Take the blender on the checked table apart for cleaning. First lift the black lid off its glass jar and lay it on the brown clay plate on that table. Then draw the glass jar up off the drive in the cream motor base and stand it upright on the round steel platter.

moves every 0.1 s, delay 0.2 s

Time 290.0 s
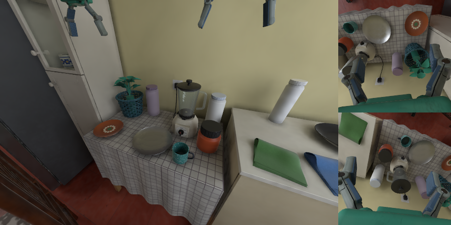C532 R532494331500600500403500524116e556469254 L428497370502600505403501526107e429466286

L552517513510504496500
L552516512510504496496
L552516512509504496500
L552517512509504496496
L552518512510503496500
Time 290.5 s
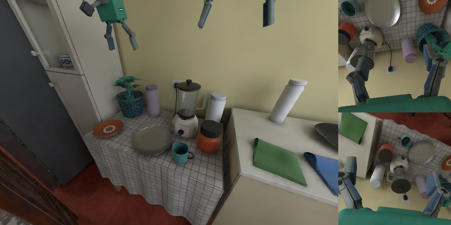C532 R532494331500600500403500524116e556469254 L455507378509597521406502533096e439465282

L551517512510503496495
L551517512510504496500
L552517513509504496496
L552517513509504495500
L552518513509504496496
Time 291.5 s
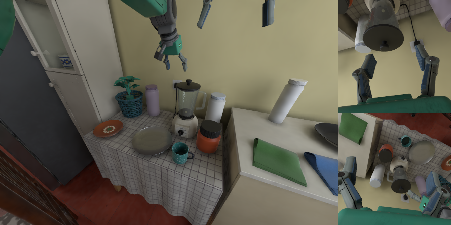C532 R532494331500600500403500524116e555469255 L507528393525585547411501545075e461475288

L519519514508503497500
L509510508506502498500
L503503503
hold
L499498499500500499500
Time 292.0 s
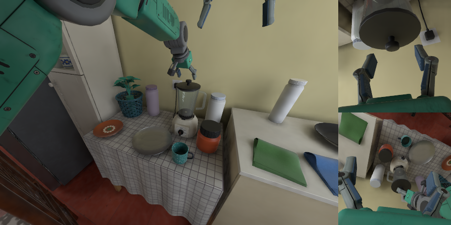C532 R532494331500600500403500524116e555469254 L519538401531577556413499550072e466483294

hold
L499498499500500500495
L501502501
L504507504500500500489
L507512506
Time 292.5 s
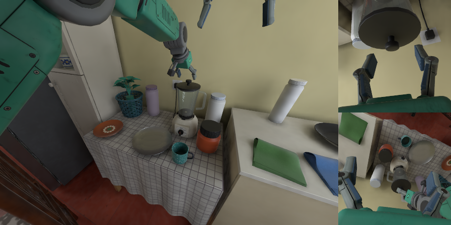C532 R532494331500600500403500524116e555469254 L519538401532577556413500550072e466483294

L508515508500500500490
L508514507
L505510505
L503505502
hold
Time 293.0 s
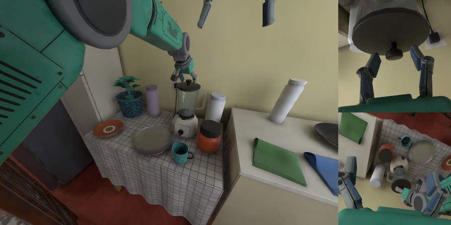C532 R532494331500600500403500524116e555469254 L523545405532577555413500550058e468489299

hold
L499498498500500500460
L499498499500500500460
L500498499500500499460
hold
L500499498500500500460
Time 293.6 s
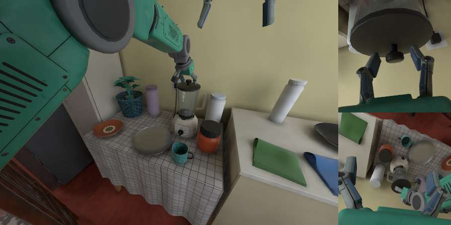C532 R532494331500600500403500524116e555469254 L523546406532577555413500550055e469490300

L499498498500500500471
hold
L500495499
L500491499
L500485499
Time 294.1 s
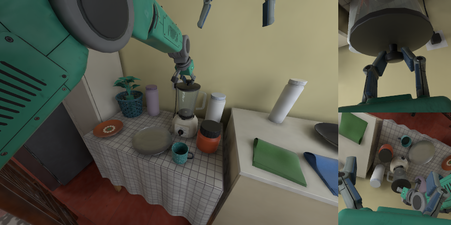C532 R532494331500600500403500524116e555469254 L523546406532577555413501550028e468490300

L499481498
L499480498
L499482498
L500488499
L500494499
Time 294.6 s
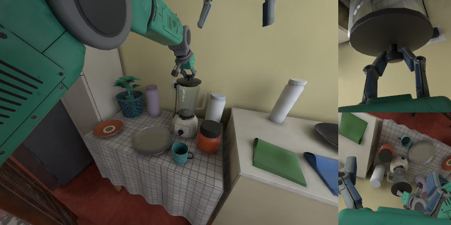C532 R532494331500600500403500524116e555469254 L523539406532577555413501550028e468489299

hold
L499498498501500500500
hold
L500498498
hold
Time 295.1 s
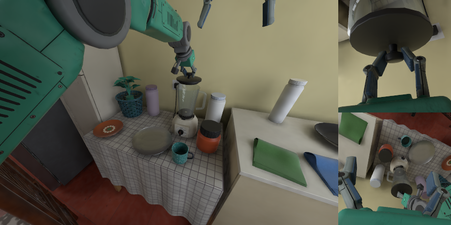C532 R532494331500600500403500524116e555469254 L523537406532577556413501550028e468489299

L493499499500499500500
L483498498500498500500
L468496498500497500500
L455496497500495500500
L446497497500493500500
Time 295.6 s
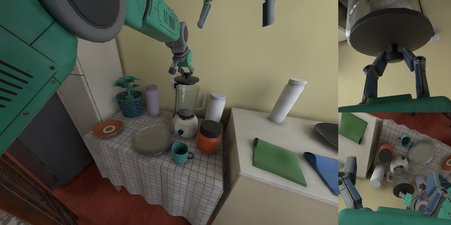C532 R532494331500600500403500524116e555469254 L518537406531576557412500548028e466487298

L443499497500493501500
L442502498499493501500
L442506498499493500500
L443511498500493500500
L444515498500492501500
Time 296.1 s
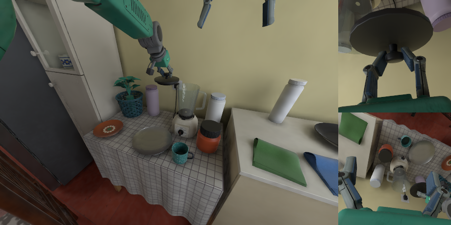C532 R532494331500600500403500524116e555469254 L493537405525576559408500539028e454476293

L446518498500492501500
L447520498500493501500
L448521497500493500500
L447520497500493500500
L447520497500493500500
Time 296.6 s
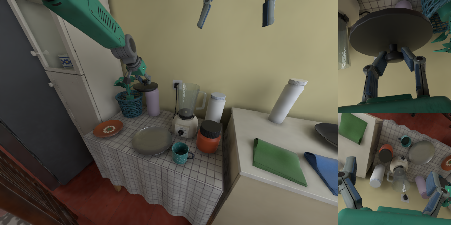C532 R532494331500600500403500524116e555469254 L461547404516577562403500525028e441472293

L447520498500493501500
L448521498500493501500
L448521497500493501500
L449523497500493500500
L451525497500493500500
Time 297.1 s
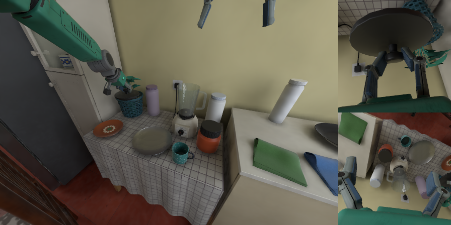C532 R532494331500600500403500524116e556469254 L433559404508577564401500513028e427473295

L452530498500492500500
L455534498500492500500
L459538497500492501500
L464541497500492501500
L470545498500491501500
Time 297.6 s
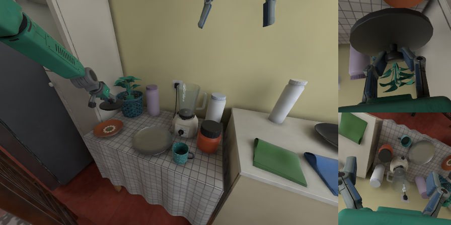C532 R532494331500600500403500524116e556469254 L407576403500577564400500500028e413479301

L475548498500491500500
L482549498500492500500
L489547498501493500500
L494539498501494500500
L498527498500496500500
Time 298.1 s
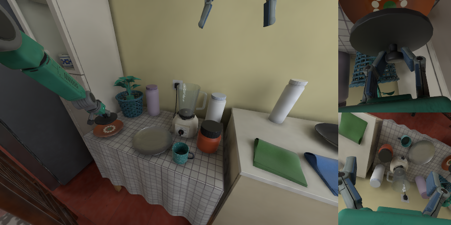C532 R532494331500600500403500524116e556469254 L394602402490577563401500485028e407493312

L501513498500497500500
L501503498
hold
hold
hold
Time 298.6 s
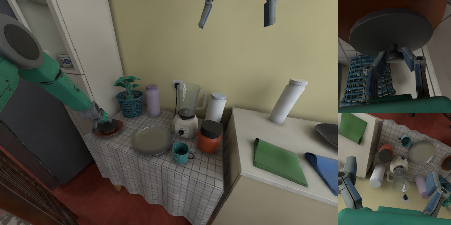C532 R532494331500600500403500524116e556468254 L392613402486577563402500479028e408502318

hold
L501497499
L502496499
L502495498
L501496498
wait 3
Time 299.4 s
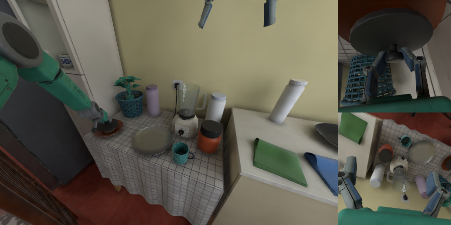C532 R532494331500600500403500524116e556468254 L393612402486577563402500479028e408501318

L501499499
L501501499
L501503499
L500504500
L500504500
L501504499
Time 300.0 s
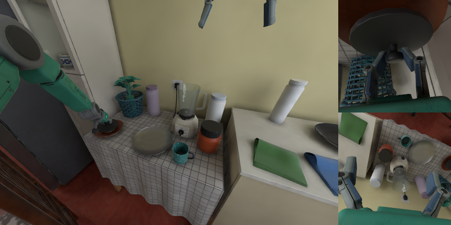C532 R532494331500600500403500524116e556468254 L393614402486577563402500479028e408502318

L501503499
L501503499
L501503499
L501504498
L500503499
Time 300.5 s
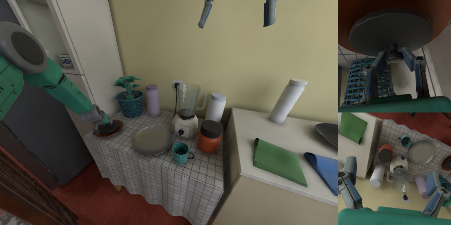C532 R532494331500600500403500524116e556468254 L393617402486577563402500479028e407505320

L500502499
L501497498
L501497498
hold
L500498499
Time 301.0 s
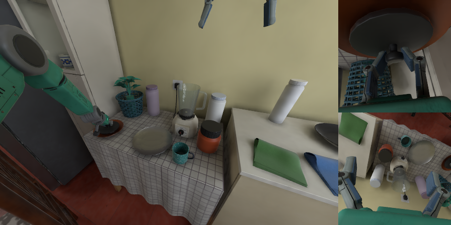C532 R532494331500600500403500524116e556468254 L393618402487577563402500479028e406506320

hold
hold
L501498499500500500532
hold
hold
L500497499
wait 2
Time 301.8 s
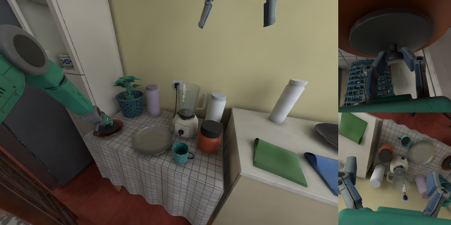C532 R532494331500600500403500524116e556468254 L393618402487577563402500479028e407506320

hold
L501498499
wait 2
L501496499
L500486499
L501473498
L503458498498500498500
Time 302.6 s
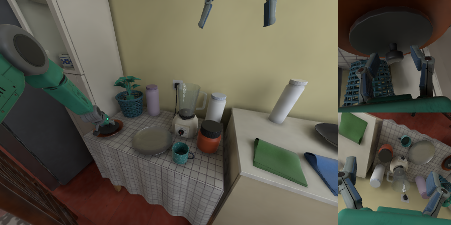C532 R532494331500600500403500524116e556468254 L393618402487577563402500479060e407506320

L506449498496499495497
L511444498495498493497
L517444497494497492500
L525447497494497492500
L532450497494497492500
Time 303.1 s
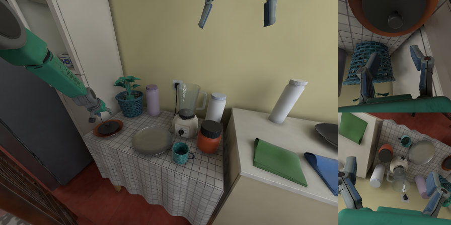C532 R532494331500600500403500524116e556468254 L396595402492581558403507477057e410491312

L538455496494498492500
L543459495494498492500
L547464495494498493500
L549468495494498493497
L552472494495498493500
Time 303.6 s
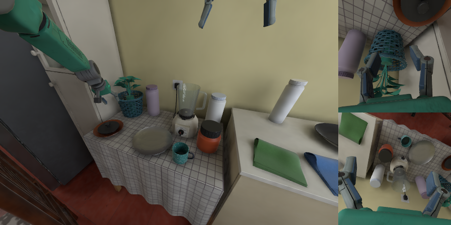C532 R532494331500600500403500524116e556469254 L412573401501587550406517472057e424479303

L552475494495498493500
L553477494495498493500
L554477494495498493500
L554477494495498493500
L554478494495499493500
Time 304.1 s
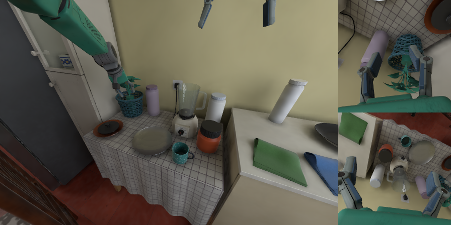C532 R532494331500600500403500524116e556469254 L441558398511591541410526465054e439475298

L554478494495499493500
L554478494495498493497
L554478494496498493500e522509501
L554479494496498493496e522511503
L556482494495498493500
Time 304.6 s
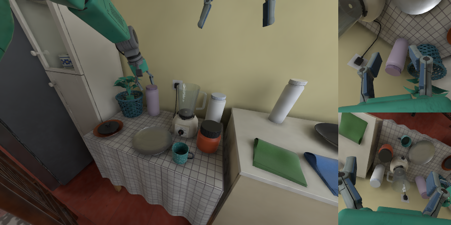C532 R532494331500600500403500524116e556469254 L469547396520592533415533460054e450476295

L556487495495499493500
L555497496495499493500
L550504497495498493500
L540509497496498493500
L526509498498499495500
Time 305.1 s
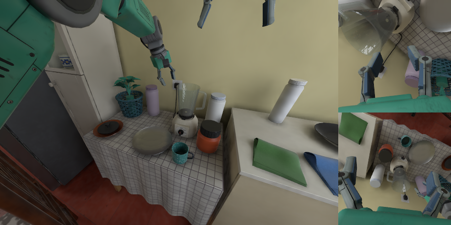C532 R532494331500600500403500524116e555469254 L498542394530592526421539454050e460482297

L512505499
L504500499500500499500
L500498499
hold
hold
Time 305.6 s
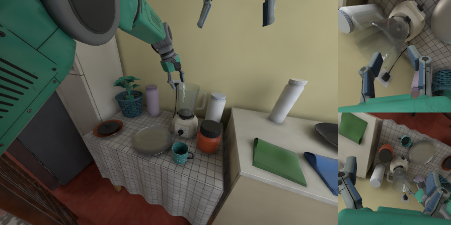C532 R532494331500600500403500524116e555469254 L508545394535591523424542451050e464487300

hold
L499498498
L499499498
L499499498
hold
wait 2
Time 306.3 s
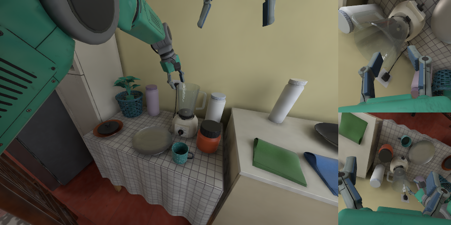C532 R532494331500600500403500524116e555469254 L507546394535591523424542451050e464487300

L502508500
L504518502
L506527503
L506528504500499499500
L505524503
L504517502
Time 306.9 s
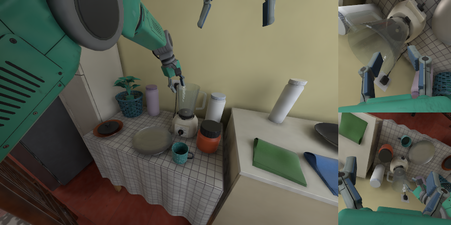C532 R532494331500600500403500524116e555469254 L509553395535591523424542451050e465490302

L502508500
hold
hold
L500497499500500500460
L500498499500500500460
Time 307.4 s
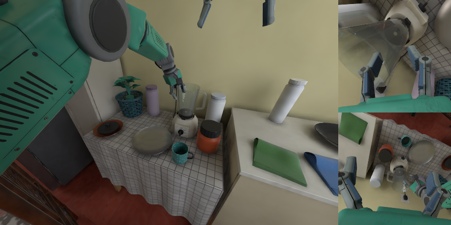C532 R532494331500600500403500524116e555469254 L510561397536590523424543450050e465493304

L500499499500500500460
hold
L500498498500500500460
L500498498500500500478
hold
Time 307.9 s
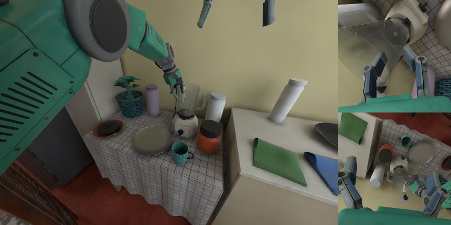C532 R532494331500600500403500524116e555469254 L510561397536590523425543450022e465493304

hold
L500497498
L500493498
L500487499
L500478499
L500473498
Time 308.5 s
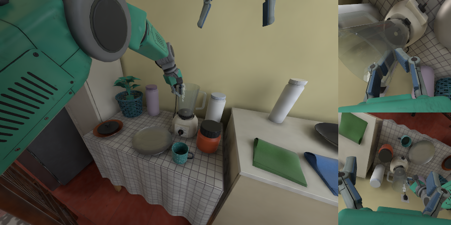C532 R532494331500600500403500524116e555469254 L510560397535591522424542450005e466493304

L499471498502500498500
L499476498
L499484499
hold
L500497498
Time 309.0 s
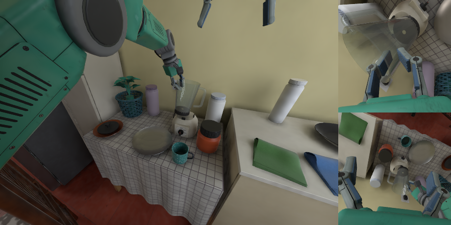C532 R532494331500600500403500524116e555469254 L510549397535591523424542450013e465491303

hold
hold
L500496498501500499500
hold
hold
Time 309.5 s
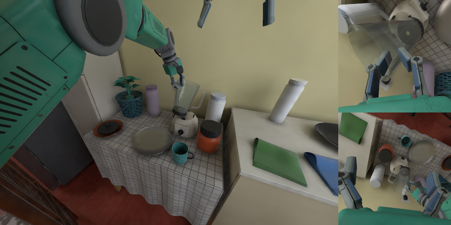C532 R532494331500600500403500524116e555469254 L510549397535591523424542450015e465491303

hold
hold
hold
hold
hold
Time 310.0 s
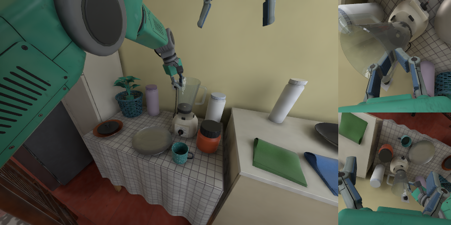C532 R532494331500600500403500524116e555469254 L510550397535591523424542450005e464491303

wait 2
L495495495501500498500
L488494491
L479492486500500498500
L473492483
L465493479499500498500
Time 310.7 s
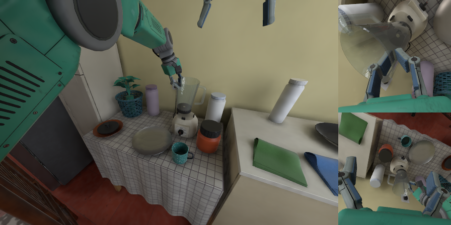C532 R532494331500600500403500524116e555469254 L509549396536590523425543450005e463488301

L460495476499500498500
L457496474499500498500
L457497474499500498500
L457499474498500498500
L457501475
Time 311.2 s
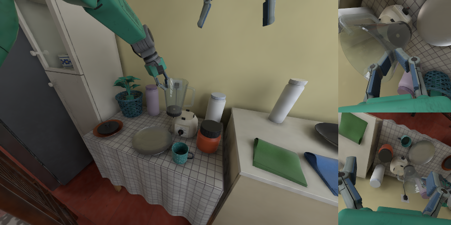C532 R532494331500600500403500524116e555469254 L492548386538590522425544450005e452475292

L458507476498500498500
L461514476498500498500
L467524479
L474532483
L482539488
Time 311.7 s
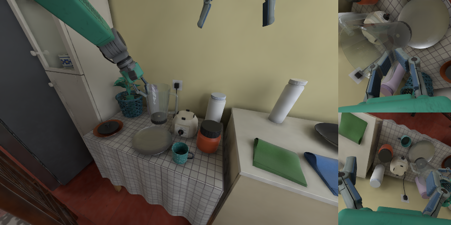C532 R532494331500600500403500524116e555469254 L468552373540590518427543448005e437467286

L490541492
L496537496
L499530498
L500521498e498512518
L501512498e500509513
